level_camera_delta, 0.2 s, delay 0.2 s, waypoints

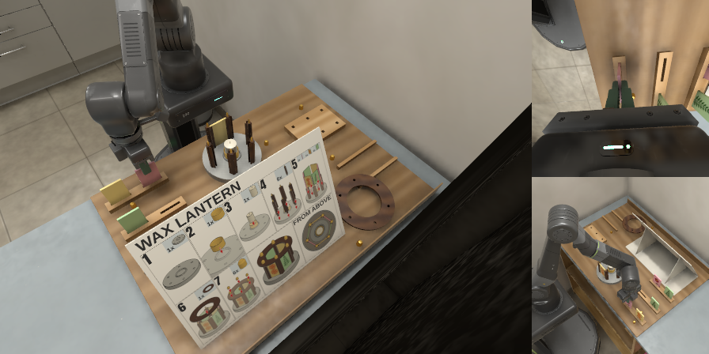R -303 666 477, 0 100 0, 61 0 -79, 4. Base. Camera 760, 1 83 56, 100 -1 0

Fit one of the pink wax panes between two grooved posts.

R507466504500499500496 B500500500
